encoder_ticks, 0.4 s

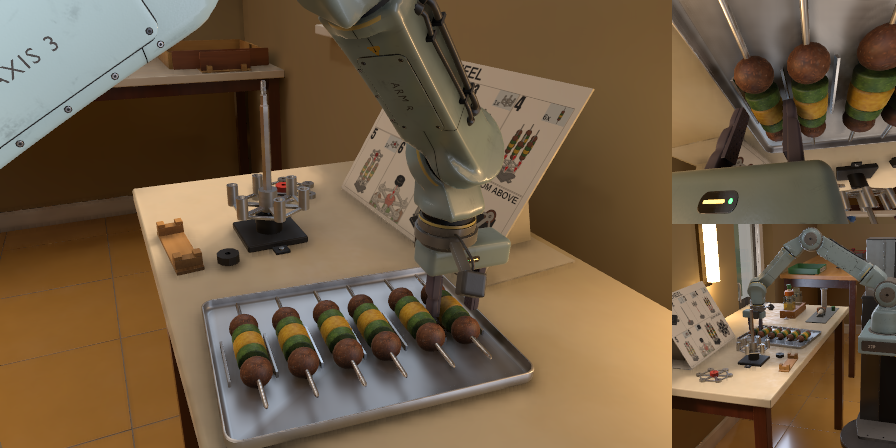R joints 89 51 14 87 -29 51 -76, 159 -577 34, 0 0 -100, 9 100 0, 42. Torso joints 480. Base. Camera -280 -243 390, 83 -37 -42, -41 -91 1
3058,2632,2206,3038,1716,2623,1180,42,480,0,0,2048

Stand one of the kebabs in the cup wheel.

3057,2639,2204,3039,1717,2612,1185,42,480,0,0,2048
